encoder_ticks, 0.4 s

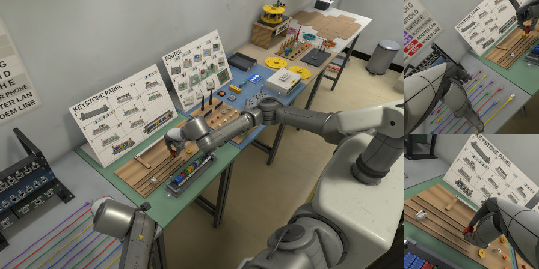R joints 63 27 -69 99 30 -85 81, 686 9 99, 1 0 -100, 100 1 1, 6, tips 16 34 134, 17 64 135, 7 49 68, -11 46 60. L joints 49 97 -62 130 59 -44 51, 562 397 191, -1 0 -100, -98 21 0, 104, tips 9 10 133, 25 -112 135, 6 -113 135, -11 -113 131. Torso joints 765. Base. Camera 122 562 995, 43 -57 -71, -77 -64 5
2761,2359,1268,3174,2394,1085,2967,6,16,34,134,17,64,135,7,49,68,-11,46,60,2607,3150,1342,3523,2723,1545,2627,104,9,10,133,25,-112,135,6,-113,135,-11,-113,131,765,0,0,2048

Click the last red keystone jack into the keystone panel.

2695,2474,1284,3376,2384,1012,3000,0,19,67,120,24,32,119,7,49,68,-11,46,60,2606,3150,1341,3522,2723,1546,2625,104,9,10,133,25,-112,135,6,-113,135,-11,-113,131,765,0,0,2048
